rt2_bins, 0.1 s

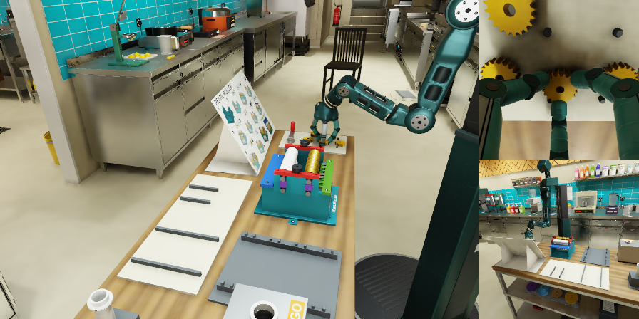R 371 228 25, 0 0 -100, -94 -35 0, 27, tips 0 -21 152, 20 11 152, -20 11 152. Base. Camera -646 1012 603, 82 -34 -47, -39 -92 -3

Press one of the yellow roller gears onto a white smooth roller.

0 128 128 137 129 129 128 233 128 128 128 128 128 128 128 128 128 128 128 128
